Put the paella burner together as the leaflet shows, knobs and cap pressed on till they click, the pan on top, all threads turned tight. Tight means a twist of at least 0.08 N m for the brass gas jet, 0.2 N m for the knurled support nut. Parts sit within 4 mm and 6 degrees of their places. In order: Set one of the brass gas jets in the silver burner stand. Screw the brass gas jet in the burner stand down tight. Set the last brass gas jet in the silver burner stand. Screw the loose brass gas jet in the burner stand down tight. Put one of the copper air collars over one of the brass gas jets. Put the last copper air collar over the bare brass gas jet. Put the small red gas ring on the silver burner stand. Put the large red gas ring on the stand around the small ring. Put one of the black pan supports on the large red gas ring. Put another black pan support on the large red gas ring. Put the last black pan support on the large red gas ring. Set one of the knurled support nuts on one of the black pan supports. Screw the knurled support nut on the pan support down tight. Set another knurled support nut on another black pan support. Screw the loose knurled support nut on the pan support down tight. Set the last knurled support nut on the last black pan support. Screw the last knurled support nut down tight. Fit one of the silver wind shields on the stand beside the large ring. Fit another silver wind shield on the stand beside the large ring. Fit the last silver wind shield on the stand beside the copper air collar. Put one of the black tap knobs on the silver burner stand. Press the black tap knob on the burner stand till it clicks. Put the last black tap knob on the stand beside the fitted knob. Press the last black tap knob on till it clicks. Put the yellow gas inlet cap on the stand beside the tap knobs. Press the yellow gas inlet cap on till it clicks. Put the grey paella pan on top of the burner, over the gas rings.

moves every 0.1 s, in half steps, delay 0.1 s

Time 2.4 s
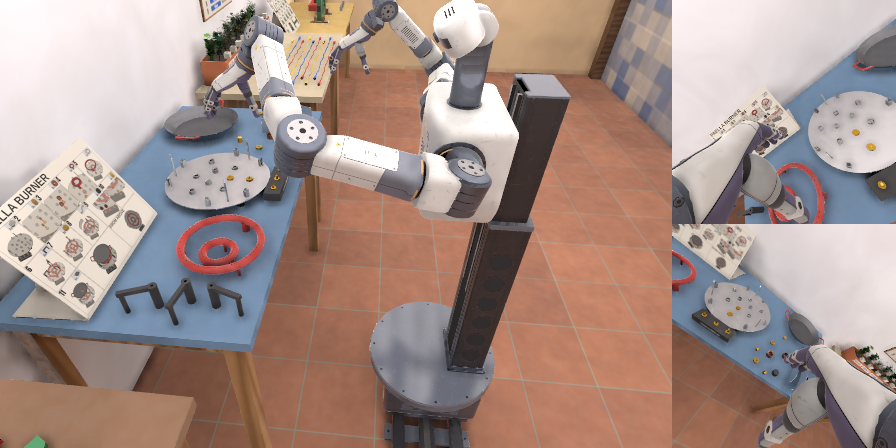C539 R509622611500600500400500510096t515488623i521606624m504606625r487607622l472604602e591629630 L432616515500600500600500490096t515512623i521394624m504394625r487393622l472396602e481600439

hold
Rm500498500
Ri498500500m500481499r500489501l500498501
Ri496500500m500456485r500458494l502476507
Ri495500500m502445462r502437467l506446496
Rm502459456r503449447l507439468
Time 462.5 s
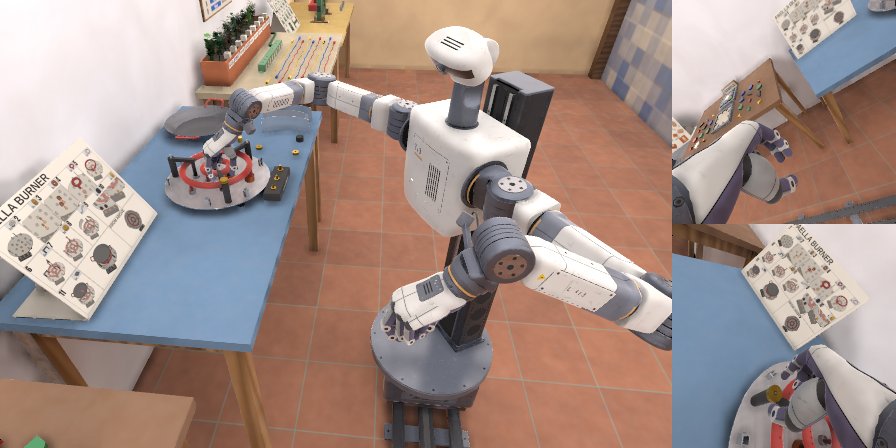C539 R412670526500600500409500458027t515518625i516576626m506544576r490540566l478539560e485634601 L531647364500600501600500506025t515473624i524433626m507433626r490460566l479460560e629633365

Rt500474500i503525499m498537547
Rt500475497i506523497m500559540
Ri507513498m502551521
Ri505506499m503530503
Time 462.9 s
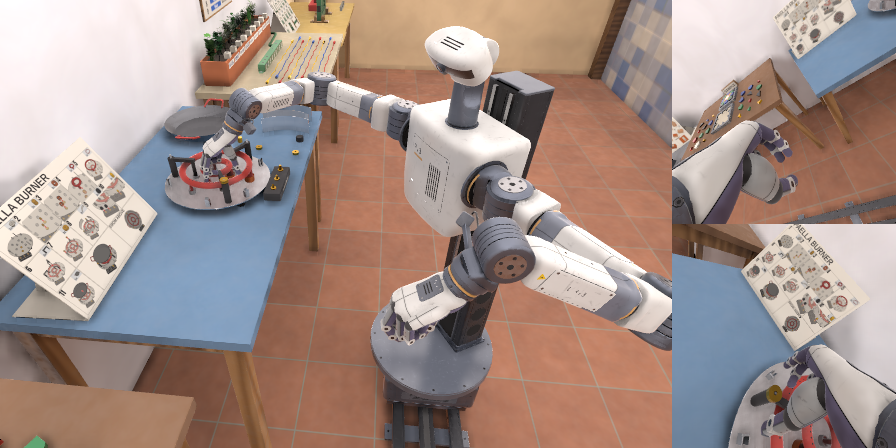C539 R412670526500600500409500458088t515492624i520603625m504588625r490540566l478539560e485634601 L531647365500600501600500506025t515473624i524433626m507433626r490460566l479460560e629633365

Rm501510499
Rt500499500
hold
hold
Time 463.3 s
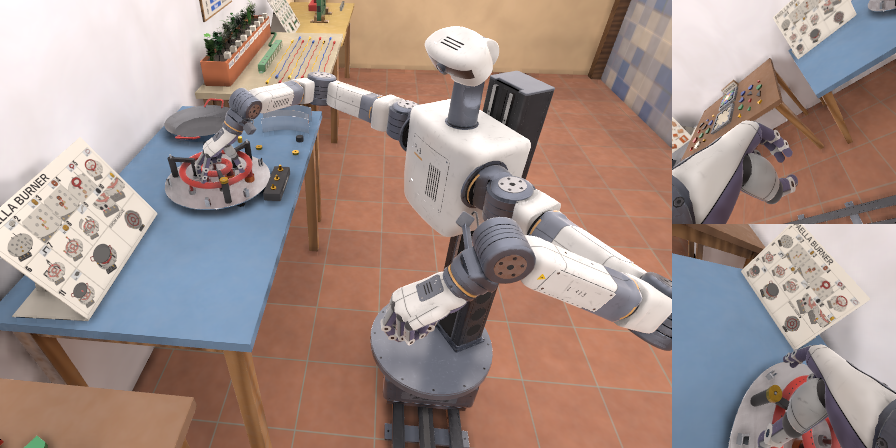C539 R412670526500600500409500458096t515488623i524606624m506606625r490540566l478539560e485634601 L531647365500600501600500506025t515473624i524433626m507433626r490460566l479460560e629633365

R500500500500486500500t500511502i500492501m500494500
R500500500500474500500t500517501i500485501m500488500
R500502500500468500500t500515501i500486501m500488500
R500502500500466500500t500511500i500488500m500488500
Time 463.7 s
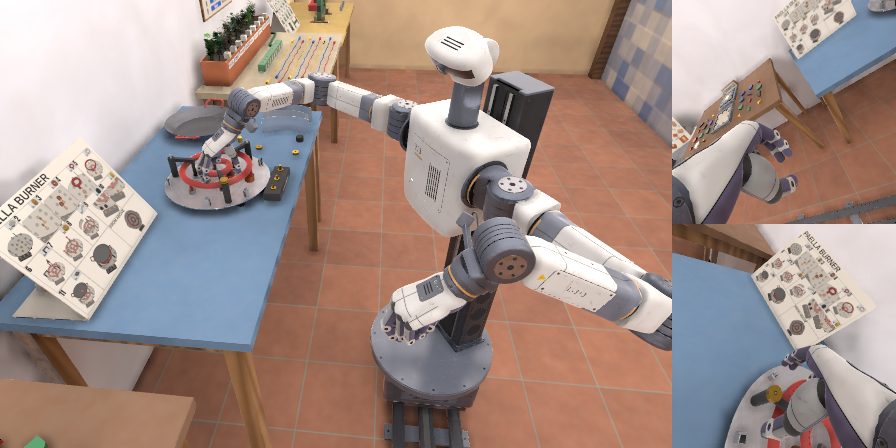C539 R412670526500600500416500446076t515503624i524592625m506595625r490540566l478539560e485634602 L531647365500600501600500506025t515473624i524433626m507433626r490460566l479460560e629633365

R500502500500466500500t500513500i500488500m500488500
R500502500500466500500t500514500i500489500m500488500e502500501
R501502498500466500500t500512500i500488500m500488500
R500502500500466500500t500510500i500489500m500488500
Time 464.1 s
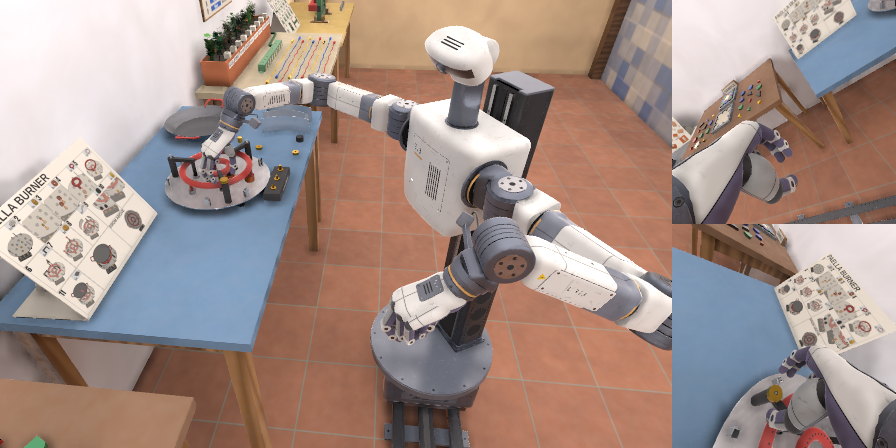C539 R412670526500600500432500427048t515517624i524578626m506581625r490540566l478539560e485634601 L531646364500600501600500506025t515473624i524433626m507433626r490460566l479460560e630633365

R500504500500468500500t500502500i500494500m500490500
R500504500500468500500t500502500i500496500m500495500
R500504500500466500500m500499500
R500502500499466502500t500506499i500495499m500498499r500500499l501500499
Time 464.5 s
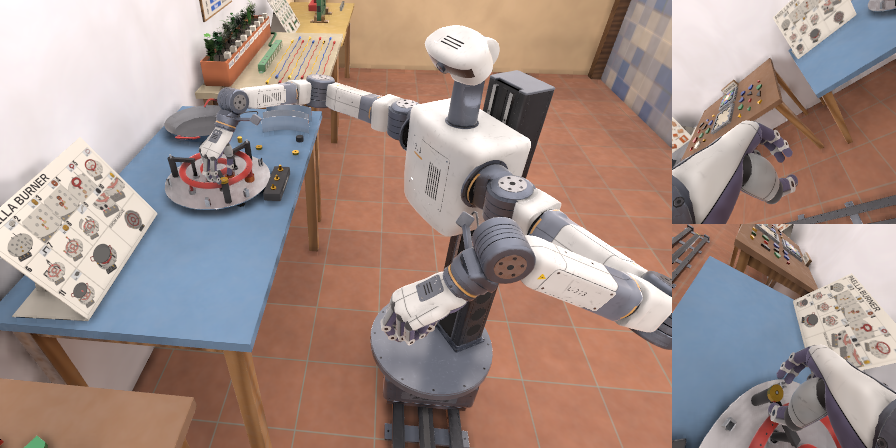C539 R412671526500600500451500413035t515521625i524571626m506572625r490540566l478539560e483636600 L531647364500600501600500506025t515473624i524433626m507433626r490460566l479460560e630633365

R500504500500466500500t500502500i500498500m500498500r500500499l501500500
R500504500500466500500t501507499i500497499m500495499r500500498l500501499
R500504500500468500500t500499500i500502500m500500501r500500501l500500501e487498485
R500502500500468500500r500500501
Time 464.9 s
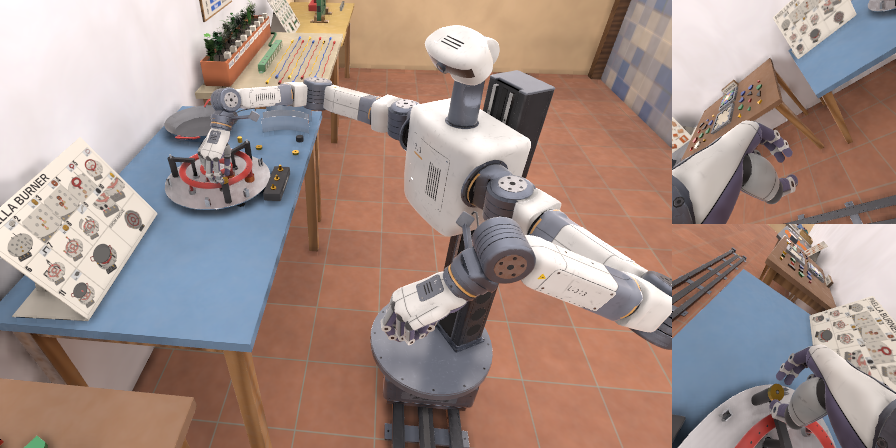C539 R412672526500600500475500403028t515526624i524569625m506569625r490540566l479539559e481636597 L531647365500600501600500506025t515473624i524433626m507433626r490460566l479460560e630633365

R502502501500466500500
R500504500500466500500
R500506500500466500500
R500504500500468500500
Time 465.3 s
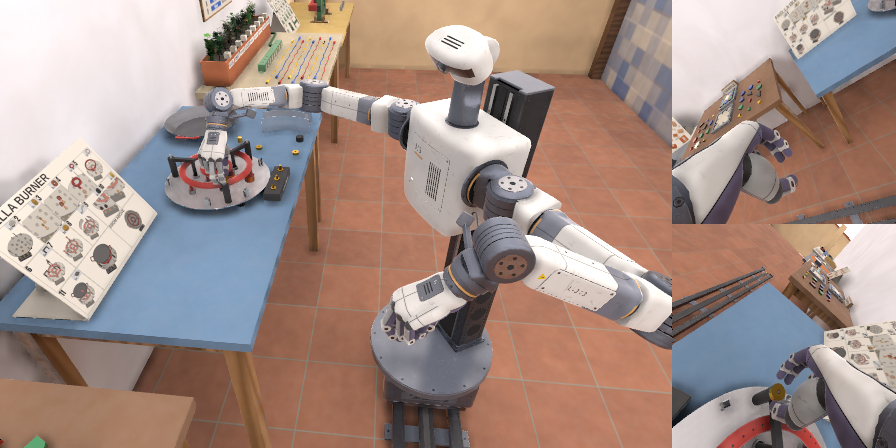C539 R412673526500600500496500400032t515523624i524570625m506570626r490540566l479539560e478637592 L531647365500600501600500506025t515473624i524433626m507433626r490460566l479460560e630633365

R500504500500468500500
R500504500500466500500
R500506500500466500500
R501504498500468500500
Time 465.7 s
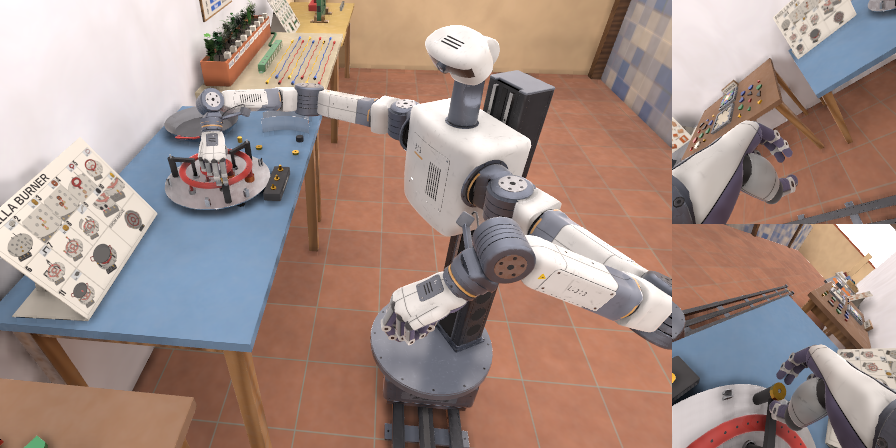C539 R412673526500600499519499402032t515523624i524570625m506570626r490540566l479539560e474638587 L531647365500600501600500506025t515473624i524433626m507433626r490460566l479460560e630633365

R500504500500480500500
R500504500
hold
hold
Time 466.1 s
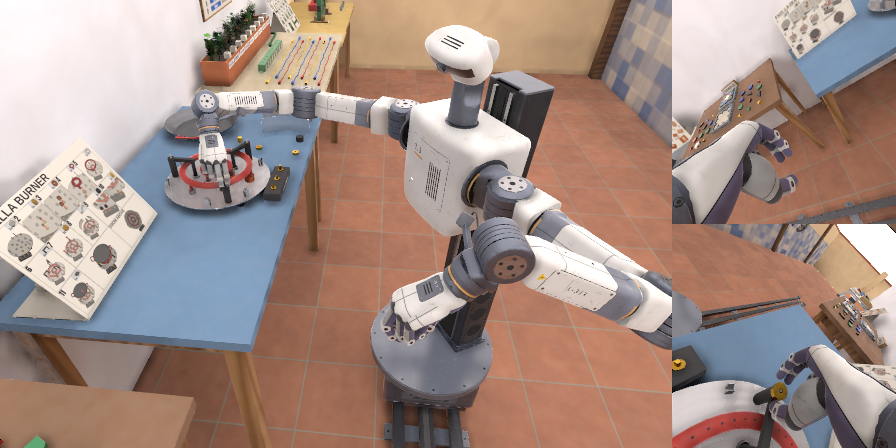C539 R412674526500600499528499404032t515523624i524570625m506570626r490540566l479539560e473638584 L531647365500600501600500506025t515473624i524433626m507433626r490460566l479460560e630633365

hold
Rt500504500i500496500m500494499
hold
Rt500504500i500496500
Rt500504500i500496500m500496500
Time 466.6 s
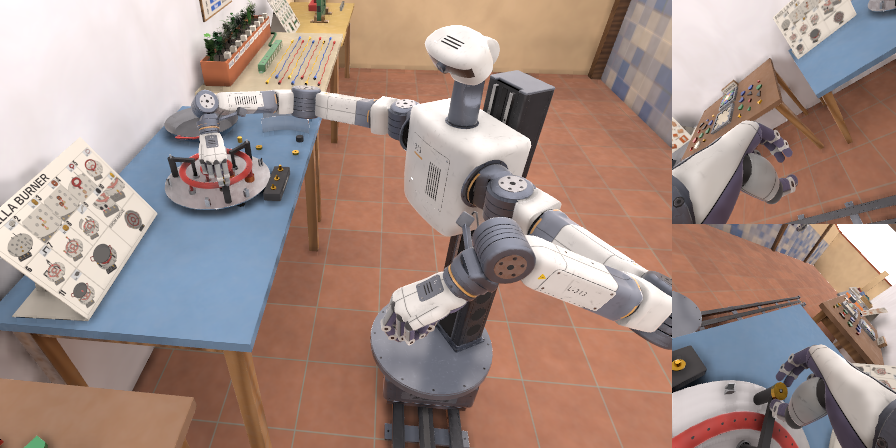C539 R412674526500600499528499404024t515526624i524566625m506565625r490540566l479539560e473638584 L531647365500600501600500506025t515473624i524433626m507433626r490460566l479460560e630633365

Ri500496500m500496500
Rt500499500i500496500m500496500
Ri500496500m500501500
Ri500496500m500501500
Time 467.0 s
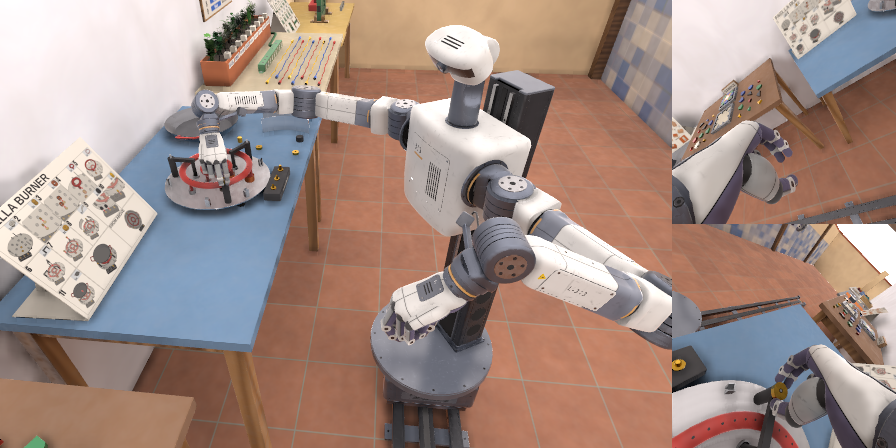C539 R412674526500600499528499404022t515526624i524562625m506563625r490540566l479539560e473638584 L531647364500600501600500506025t515473624i524433626m507433626r490460566l479460560e630633365

Rt501508499i500498500m500497499l500500499
Rt502520495i499494498m500491497r500500497l500500498
Rt501518495i498493497l501500497
Rt501520494i498491496m500491496r500500497
Rt501522492i498489495m499489495r500500497l501501497
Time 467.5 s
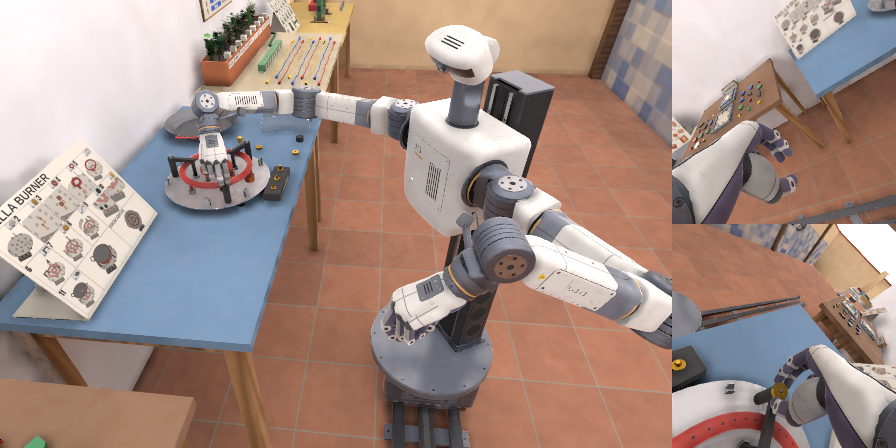C539 R412674526500600499528499404018t516529624i523561625m506562625r490540563l479539557e473638584 L531647365500600501600500506025t515473624i524433626m507433626r490460566l479460560e630633365

Rt502524492i498488496m499488495r500500497
Rr500500497l500500498
Rr500500497l500500498
R500500500500516500500l500500498
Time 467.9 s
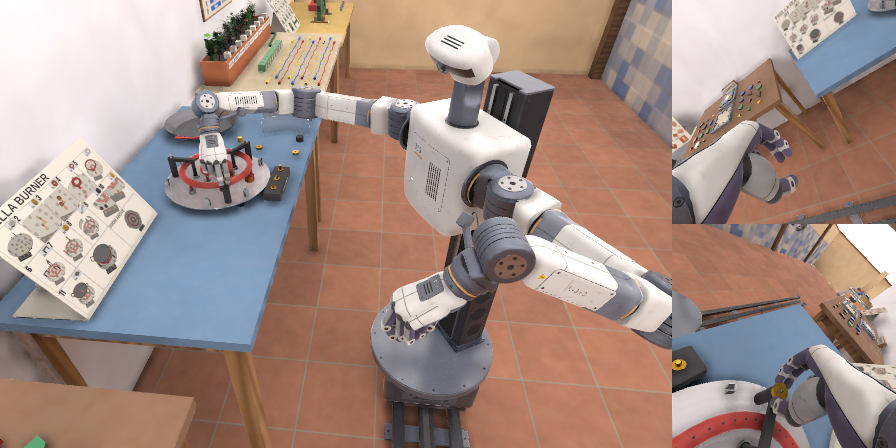C539 R412674526500600499528499404017t516529624i523561625m506561625r490540560l479539554e473638584 L531647365500600501600500506025t515473624i524433626m507433626r490460566l479460560e630633365

R500500500501544498500r500501497l500501498e521494541
R500500500500566500500t502526490m500488494l500501498
R500500500500574500500t504529489i498487495m499485493
R497500500500576500500t507532486i498486494m499483491r499501499l500501499
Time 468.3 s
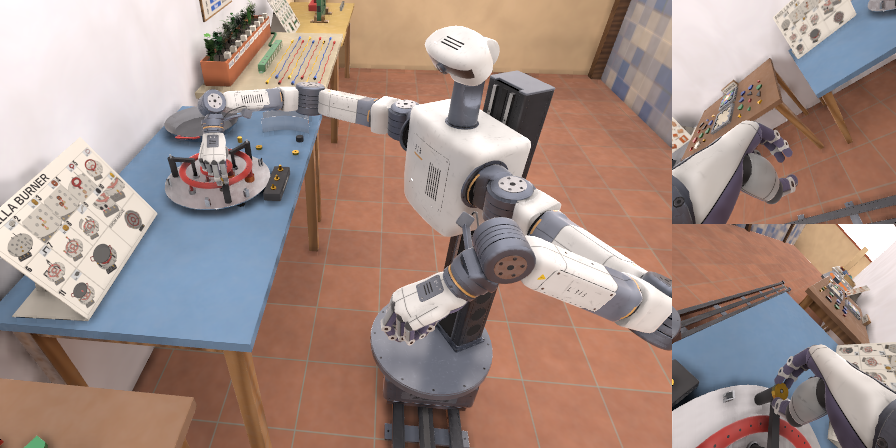C539 R413674526500600500489500401016t510530624i524559625m506562625r491541557l479541552e479637594 L531647365500600501600500506025t515473624i524433626m507433626r490460566l479460560e629633365

R497500500498576499500t510533486i497486494m499481491l500501499
R498500499497560500500r499501499
R500498497499532502500t509529488i496487494m499484492r500501499
R498500499500510500500t509522492i497491496m499487494
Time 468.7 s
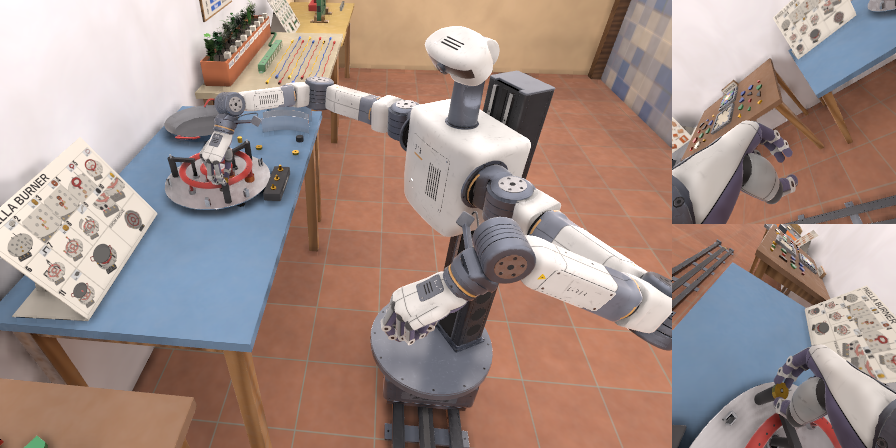C539 R412674526500600499451499413015t511530624i524559625m506562625r490542556l478542551e484637600 L531646365500600501600500506025t515473624i524433626m507433626r490460566l479460560e629633365

Rt510526490i497489496m499485493r500502499
Rt509530488i497487495m500485493
R500500500500504500500t509533486i497484494m500483492r500501500
R500500500500524500500e506492509
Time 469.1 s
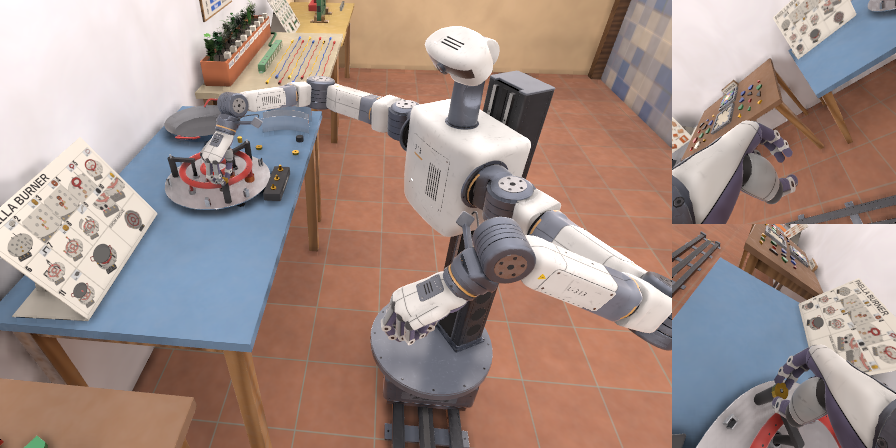C539 R412674526500600499450499414015t513530624i524560625m505561625r490543556l478542551e484637600 L531647365500600501600500506025t515473624i524433626m507433626r490460566l479460560e629633365

R500500500501548498500
R501500498501562498500
R501500498500560500500
R498500499498540499500
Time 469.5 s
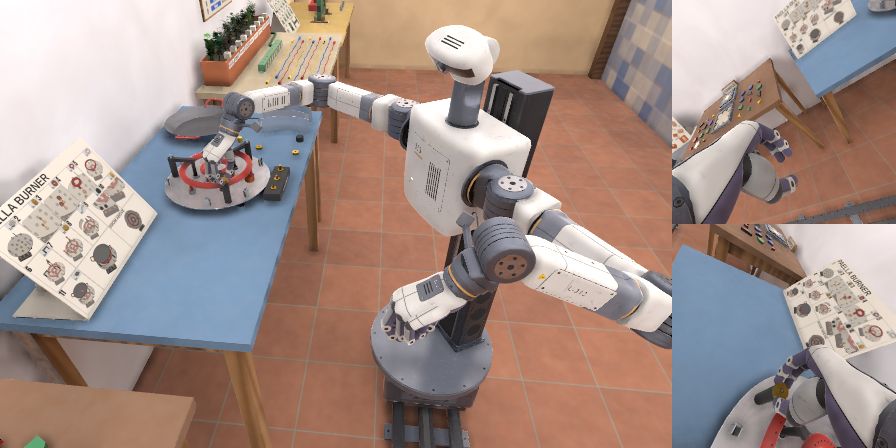C539 R412674526500600500425500433015t512531624i525559625m506562625r490543556l478542551e486635602 L531647364500600501600500506025t515473624i524433626m507433626r490460566l479460560e630633365

R500500500498518499500t511533485i496486494m499482491
hold
hold
Rt513533485
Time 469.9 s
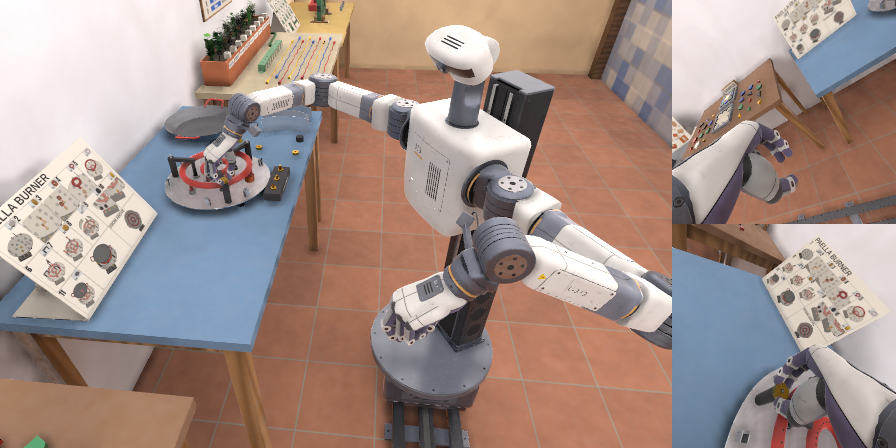C539 R413674526500600499418500443015t511531623i524559625m505562625r490543556l478542551e486635602 L531647364500600501600500506025t515473624i524433626m507433626r490460566l479460560e630633365

R499500502500512500500
R497500500500530500500
R498500499500546500500
R498500499500552500500e491490488
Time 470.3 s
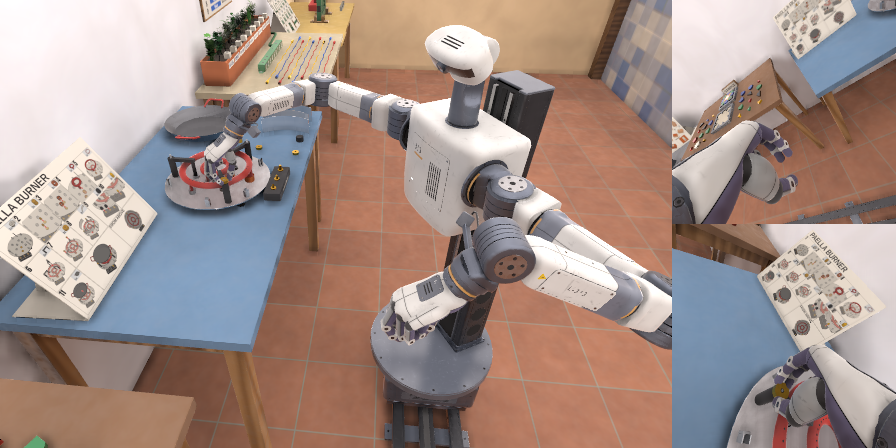C539 R412674526500600499411500454015t513531624i524559625m505562625r490543556l478542551e485635602 L531647365500600501600500506025t515473624i524433626m507433626r490460566l479460560e630633365

R497500500500540500500
R497498500501522498500
hold
R499500502
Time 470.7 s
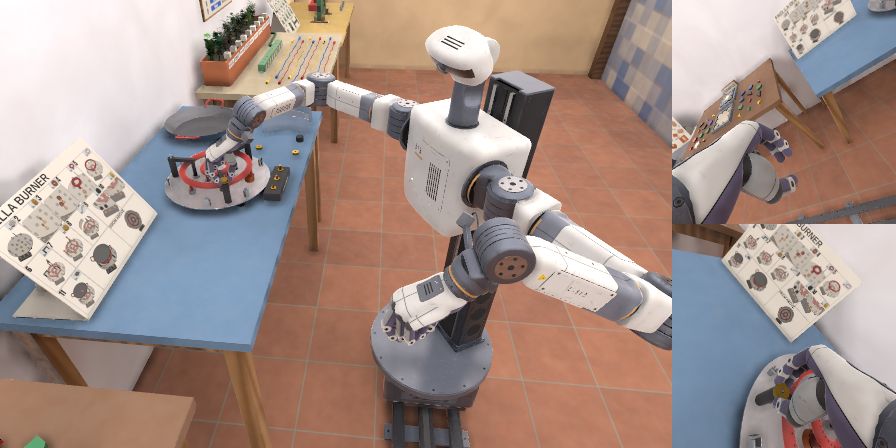C539 R412674525500600499403500474015t512531624i524559625m505562625r490543556l478542551e484634600 L531647364500600501600500506025t515473624i524433626m507433626r490460566l479460560e630633365

Rt514533485m500481490
Rt511525490i498489496m500485493
R499498502t504509498i499496499m500495498
Rt500499500i500501500m500501500
Rt500497500i499503500m500503500
R499496502t500495500i499505500m500504500
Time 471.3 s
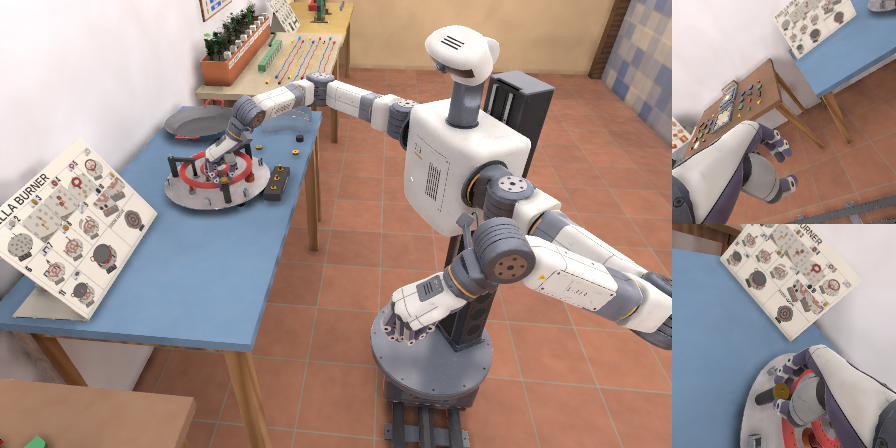C539 R412674525500600499403500475020t511528624i524561625m505564625r490543556l478542551e484634600 L531647364500600501600500506025t515473624i524433626m507433626r490460566l479460560e630633365

Rt502491500i500511500m500510500r500498503l500499504
Rt503492500i499512500m501507500r500499503l500499503
R501498498t503496500i500508500r500498506l501498506
Ri500502501r500499503l500499503
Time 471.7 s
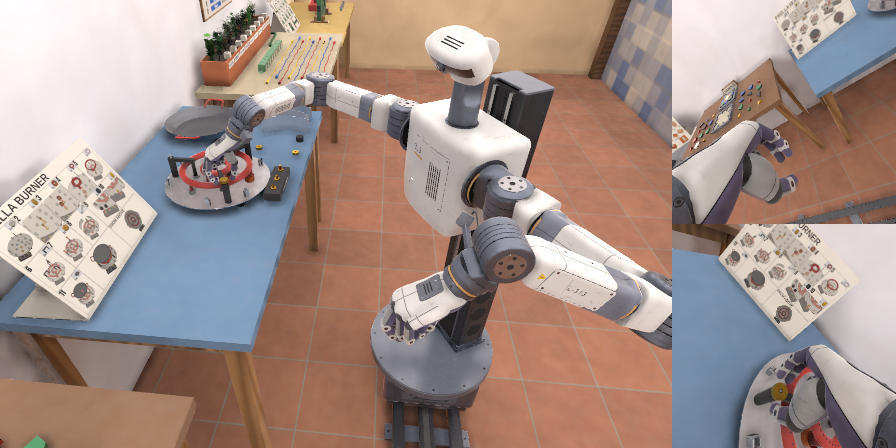C539 R412673526500600499403500475038t514520624i524574625m506572625r490541561l478540556e484633600 L531647365500600501600500506025t515473624i524433626m507433626r490460566l479460560e630633365

Rt501501501l500500503
Ri500499500r500500502l500500502
hold
Rt500501500r500500502
Rr500500502l501500501
R500490500r500500502
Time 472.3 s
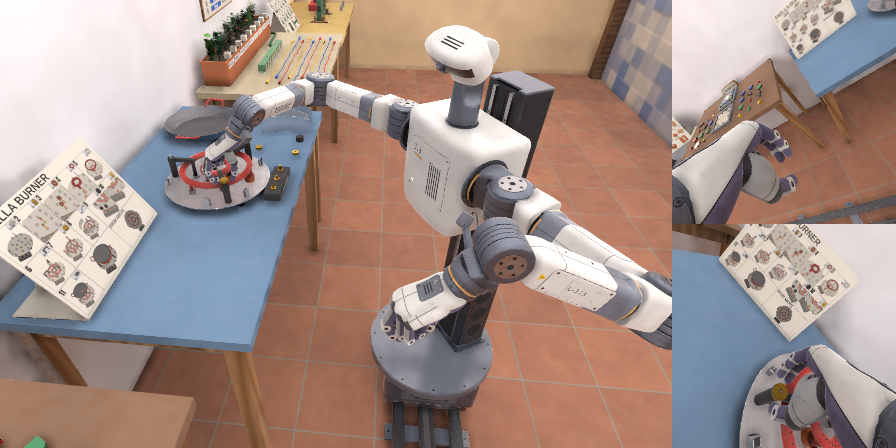C539 R412673525501600499403500475036t515521625i524572625m506572625r490541564l478539559e484633600 L531647364500600501600500506025t515473624i524433626m507433626r490460566l479460560e630633365

R500468500
R500452500r500499501l500500501
R500452500r500499501
R500464500
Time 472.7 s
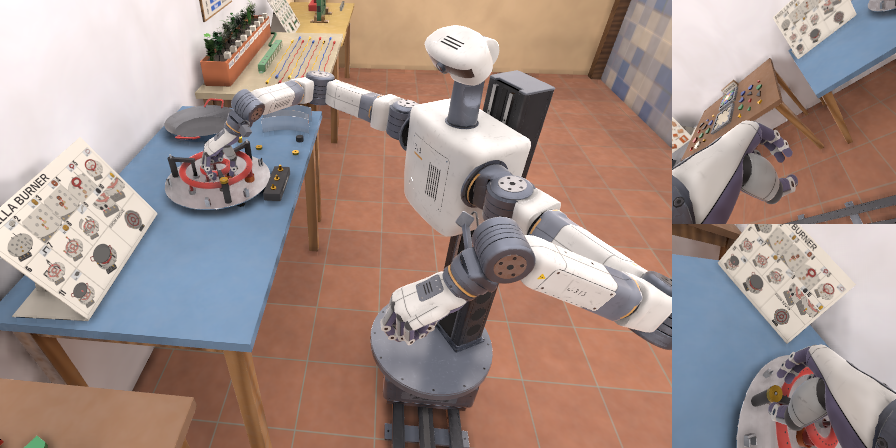C539 R412666526500600499403500475036t515521625i524572625m506572625r490540566l479539560e483632599 L531647364500600501600500506025t515473624i524433626m507433626r490460566l479460560e630633365

hold
hold
R500500500
hold
hold
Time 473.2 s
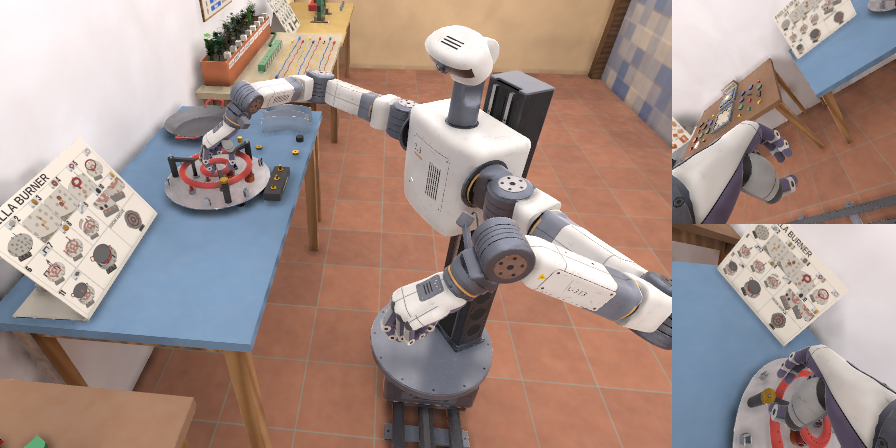C539 R412663526501600499403500475036t515521625i524573625m506572625r490540566l479539560e483631599 L531647365500600501600500506025t515473624i524433626m507433626r490460566l479460560e630633365

Rt500496500i499505501m500496498
Rt500486501i497516502m499483487
Rt500475500i495526500m499474469
Rt500472498i494526497m500477460
Rt500479497i494517496m501488467
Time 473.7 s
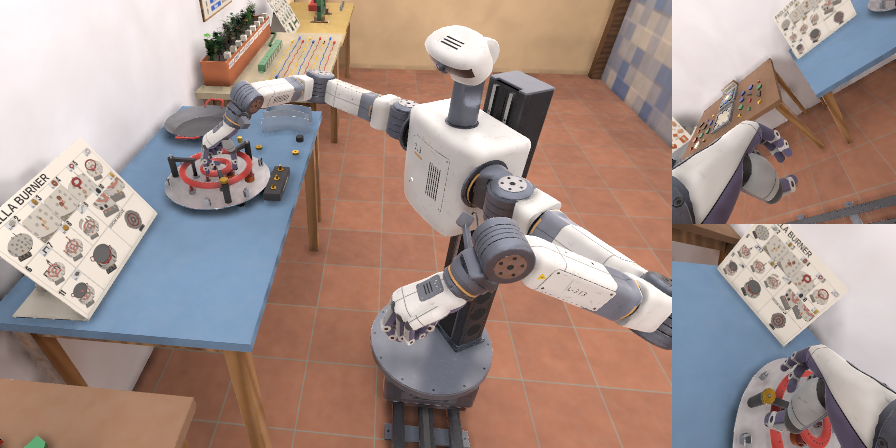C539 R412663526501600499403500475063t515495624i518601625m505544588r490540566l479539560e483631599 L531647365500600501600500506025t515473624i524433626m507433626r490460566l479460560e630633365

Ri496508498
Rm501499493
Rm500501496
Rm500501497
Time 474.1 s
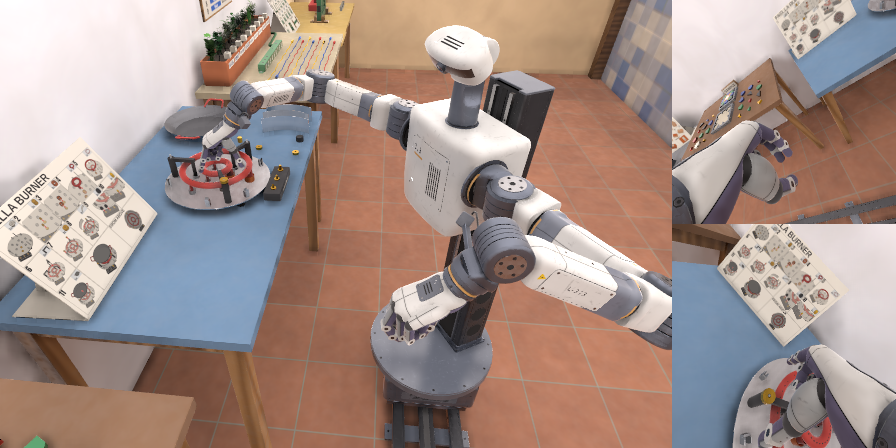C539 R412663526501600499403500475072t515488623i515606624m506543577r490540566l479539560e483631599 L531647365500600501600500506025t515473624i524433626m507433626r490460566l479460560e630633365

Rm500501498
hold
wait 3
R501500531500506500500t500514502i500493502
R504502564500512500500t500518502i500489502
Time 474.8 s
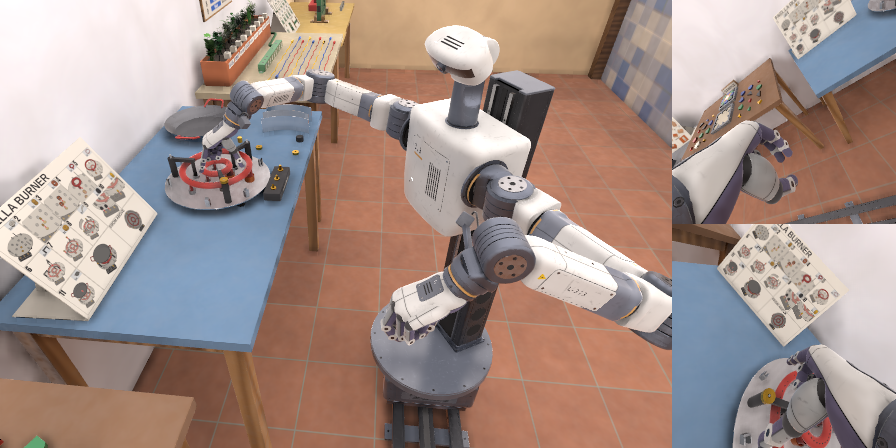C539 R412663527501600499403500476069t515490623i515604624m506544575r490540566l479539560e484631600 L531647364500600501600500506025t515473624i524433626m507433626r490460566l479460560e630633365

R507502593500516500500t500516501i500488501
R510502603500518500500t500512500i500488500
R509502607500520500500t500512500i500490500
R509502607500520500500t500513500i500489500
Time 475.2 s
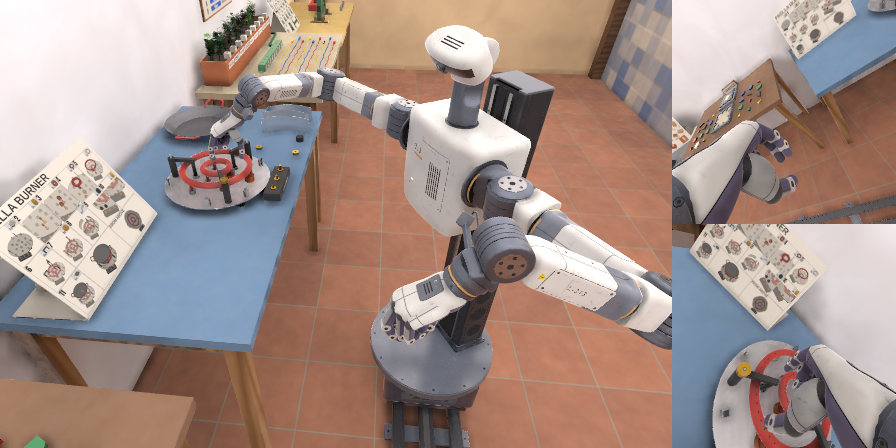C539 R415664550500600499400500491038t515512625i515586626m506544575r490540566l479539560e494633610 L531647365500600501600500506025t515473624i524433626m507433626r490460566l479460560e630633365

R508502609502520501500t500506500i500489500
R508502609502520501500t500503500i500490500
R509502610500520500500t500502500i500495500
R509500607501520498500i500497500
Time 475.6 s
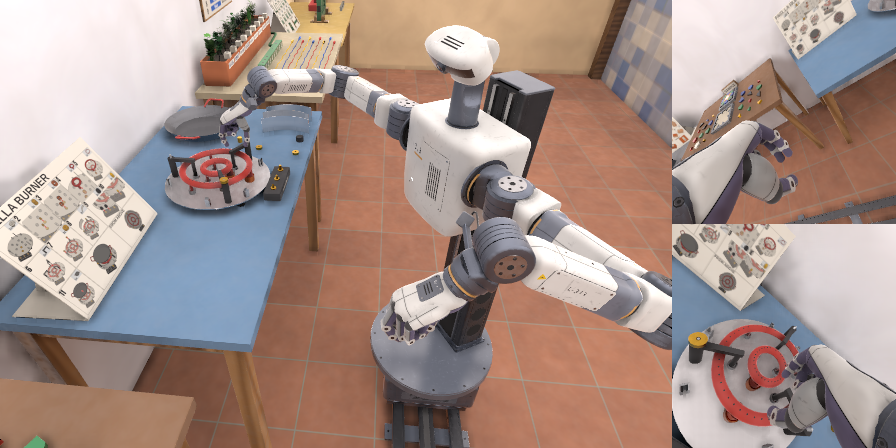C539 R417664569500600499400500503028t515517625i515576626m506544575r490540566l479539560e506634619 L531647365500600501600500506025t515473624i524433626m507433626r490460566l479460560e630633365

R509502610501520498500i500495499
R508502609500520500500t501512498i501485497m500500497r500501498l500500498
R509502607500518500500t500501500i499500500m500500499r500501500l500499500e546508522
R508502609502520501500i500504501m500500501r500500501e541510519
